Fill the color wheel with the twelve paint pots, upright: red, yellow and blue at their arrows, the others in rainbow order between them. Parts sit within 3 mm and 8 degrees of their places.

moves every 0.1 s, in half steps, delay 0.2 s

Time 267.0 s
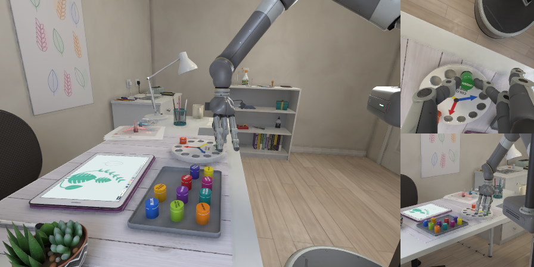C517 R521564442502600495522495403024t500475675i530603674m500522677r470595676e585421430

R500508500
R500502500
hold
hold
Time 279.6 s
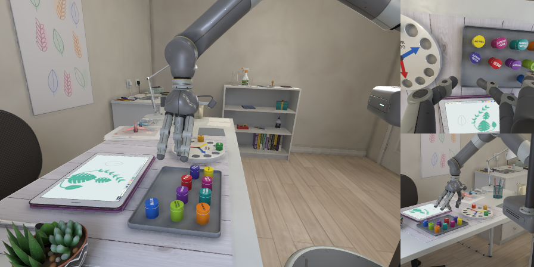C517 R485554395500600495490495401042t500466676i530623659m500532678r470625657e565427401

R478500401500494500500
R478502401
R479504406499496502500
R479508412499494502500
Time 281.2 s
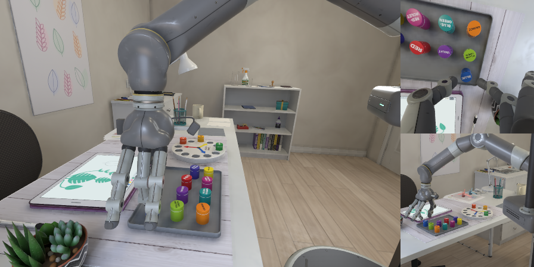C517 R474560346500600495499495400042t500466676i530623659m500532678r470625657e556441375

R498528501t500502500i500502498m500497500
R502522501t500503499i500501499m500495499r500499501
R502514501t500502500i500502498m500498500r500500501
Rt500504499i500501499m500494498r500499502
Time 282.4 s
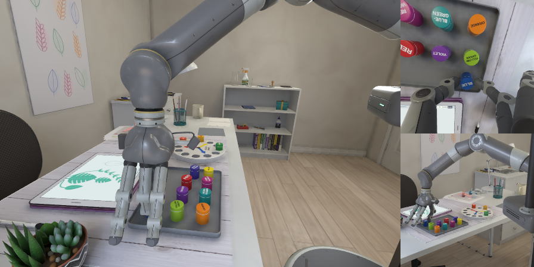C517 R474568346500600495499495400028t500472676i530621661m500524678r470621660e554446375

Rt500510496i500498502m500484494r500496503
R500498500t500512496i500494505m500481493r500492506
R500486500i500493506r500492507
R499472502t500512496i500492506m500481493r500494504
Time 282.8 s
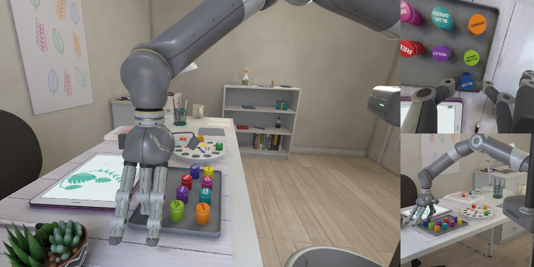C517 R474568346500600495499495400025t500474675i530619662m500522677r470618663e554446375

R502452507500502500500i500494504r500497502
R508440517500506500500i500495503r500496503
R521446547500510500500i500495503r500494504
R532462574501512498500i500494504r500496502
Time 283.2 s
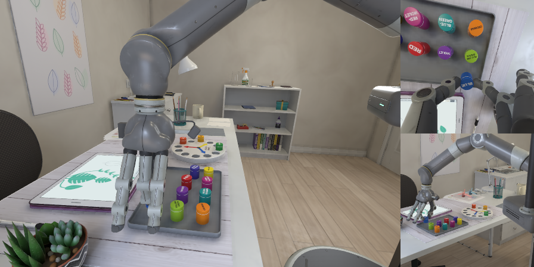C517 R474560347500600495498495400024t500474675i530610669m500522677r470610669e555442375

R537478590501512498500i500494504r500499500
R538490592500512500500r500499500
R540498591500512500500i500499500r500496502e524464541
R540498593501514498500r500494503e525468540
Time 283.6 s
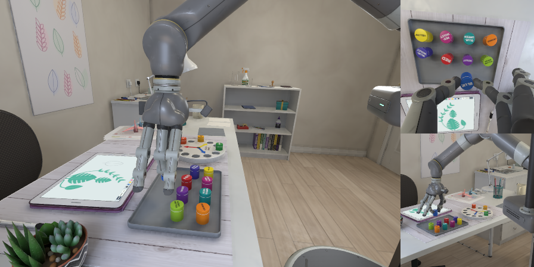C517 R482553364499600495489495401024t500474675i530604673m500522677r470605671e561429384

R538500592501514498500i500500499r500494503e524474543
R540500593500512500500i500497501r500495502e524476543
R540500593500512500500i500495503r500496502
R540498593501514498500i500494503r500496502
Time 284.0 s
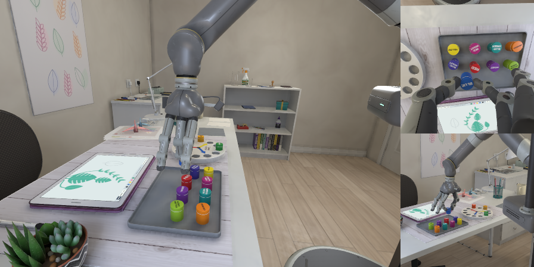C517 R490553384499600495479495402024t500474675i530603673m500522677r470600674e567422394

R539500591501514498500
R539502591500512500500
R538504586500512500500
R533508579501512498500i500498500r500499500
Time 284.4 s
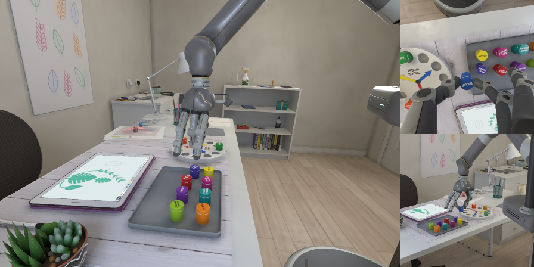C517 R499553405498600495469495405024t500474675i530596676m500522677r470596676e573417403

R527512565501508498500
R520514549500506500500
R514512533500504500500
R508508518
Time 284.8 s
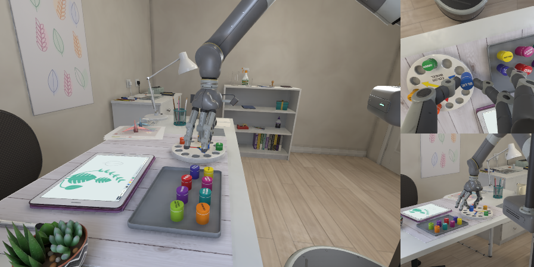C517 R506555421498600495462494408024t500474675i530594676m500522677r470594676e577417412

R502506507502502501500
R501504502
hold
hold
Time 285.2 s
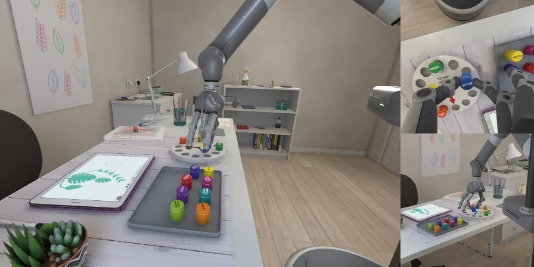C517 R508557425498600495460495409024t500474675i530594676m500522677r470594676e578417414

R500500500
hold
R500502500
R501518498
R502534499
R502536499
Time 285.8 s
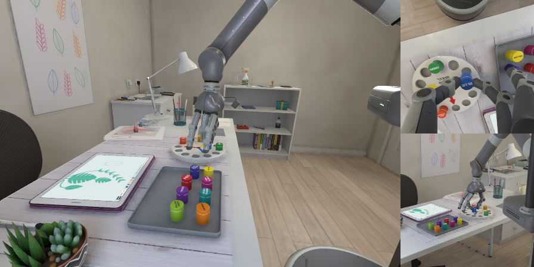C517 R508557425498600495460495409024t500474675i530594676m500522677r470594676e577418414

R501530498
R500522500
R500516500
hold
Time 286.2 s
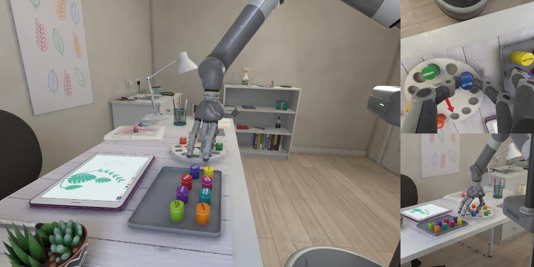C517 R508565424498600495460495409024t500474675i530594676m500522677r470594676e575422415

R500502500
hold
hold
Rt500510497m500486495
Rt500503499m500495499
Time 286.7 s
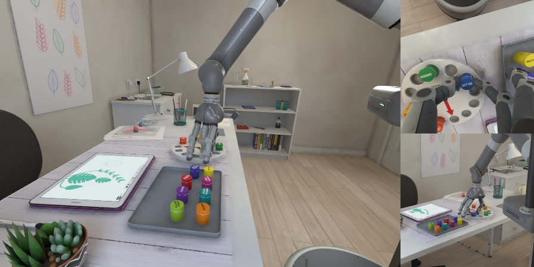C517 R508567424498600495460495409024t500474675i530594676m500522677r470594676e574423416

Rt500499500m500501500
Rt500498500m500502500
Rt500497500m500502500
hold
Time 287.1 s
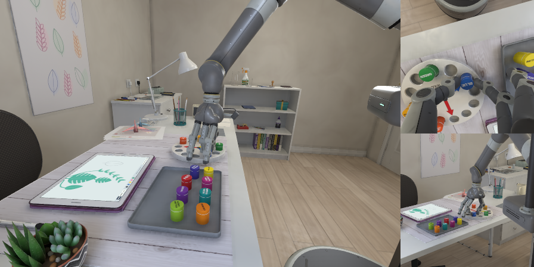C517 R508567424498600495460495409027t500473675i530594676m500523678r470594676e574423415

Ri500504498m500502500r500504498
Ri500512494m500502500r500513494
R500498500t500496500i500516491m500505500r500520489
R500488500i500521488m500506500r500519488
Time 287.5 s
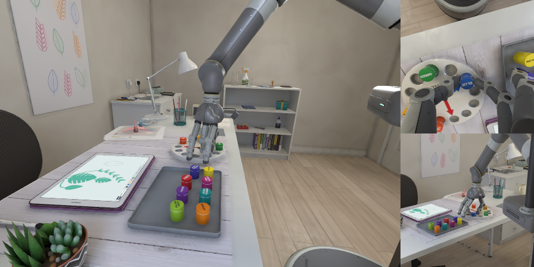C517 R508567424498600495460495409031t500471675i530596675m500525678r470596676e574423415

R501476498i500515491r500514490
R500460492498506499500t500498500i500511492r500512491
R494450482498512499500i500507494
R484456457500520500500i500506495r500505496
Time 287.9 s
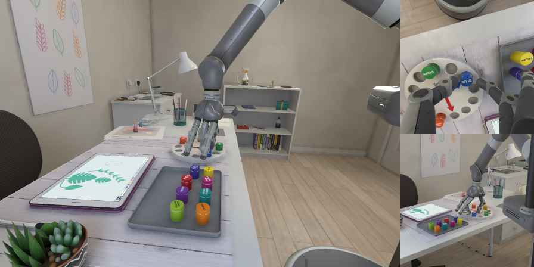C517 R508563424498600495459495409040t500467675i530618663m500531678r470617663e575421415

R477472428501526498500r500502498
R472488416501528498500i500502498r500501499
R472496416500528500500
R477504422500526500500r500503497
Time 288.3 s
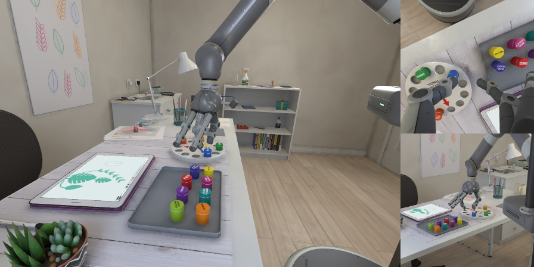C517 R504555412497600495445495417041t500467675i530624657m500531678r470623658e576416408

R477510428500524500500
R482516444500518500500
R486518459500514500500
R492516475499510502500
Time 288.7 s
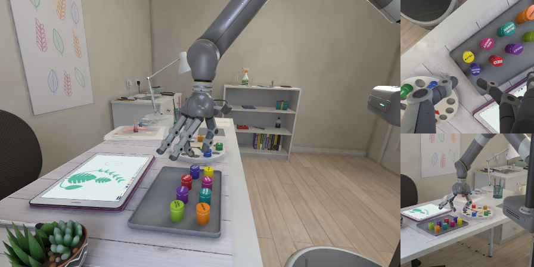C517 R499556395497600496429495430041t500467675i530624657m500532678r470622659e572417396

R496512484499504502500
R500508492
R499504498500500500500
R500502500
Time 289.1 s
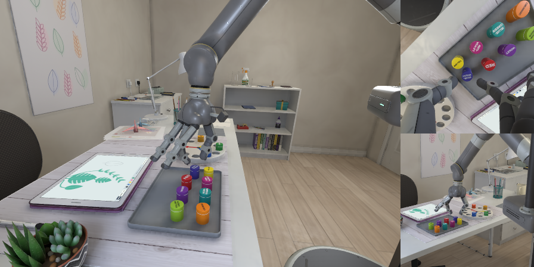C517 R497559390496600496425495434041t500467675i530624657m500532678r470622659e569419392

hold
hold
hold
R500512500e493508494
R500526500e489516493
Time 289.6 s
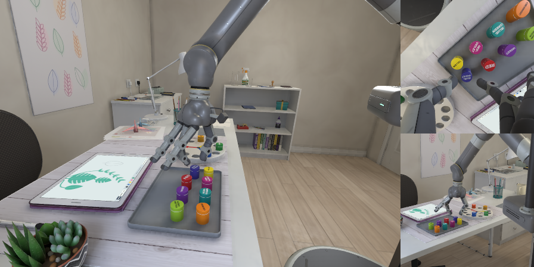C517 R497560390496600496425495434041t500467675i530624657m500532678r470622659e568420391

R500532500
R499528502t500502500m500498500r500502498
R502522501i500499501m500495499
R502514501i500501500m500498500
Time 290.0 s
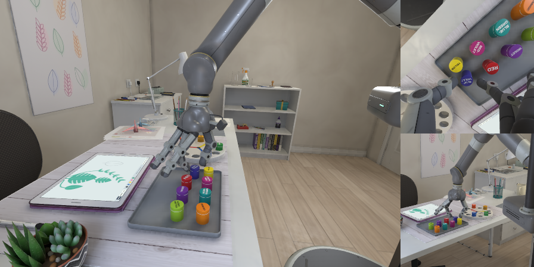C517 R497565390496600496425495434041t500467675i530624657m500531678r470622659e566423391

R500506500t500504500i500499501m500494499r500502498
Rt500499501i500501500m500501501r500503497
Rt500504499i500498502m500494499r500502498
Rt500503501i500500499m500498501r500504496
